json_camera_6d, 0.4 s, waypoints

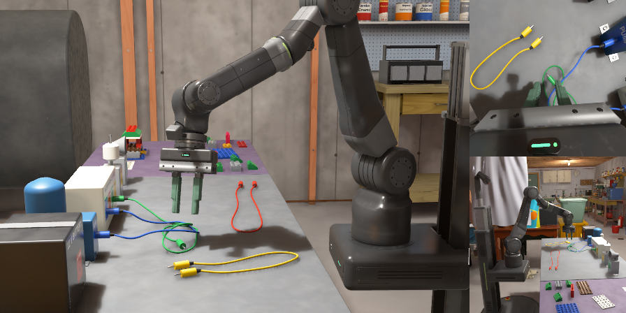R -101 106 1208, -6 99 -9, -98 -4 22, 30. Base. Camera 1189, -1 -98 -20
{"arm": {"position": [-0.101, 0.106, 1.208], "rotation": [-0.213, -0.103, -0.972, -0.975, -0.039, 0.218], "gripper": 0.030}, "base": [0.000, 0.000, 0.000]}

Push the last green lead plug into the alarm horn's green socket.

{"arm": {"position": [-0.106, 0.121, 1.206], "rotation": [0.249, -0.173, -0.953, -0.963, 0.059, -0.262], "gripper": 0.030}, "base": [0.000, 0.000, 0.000]}
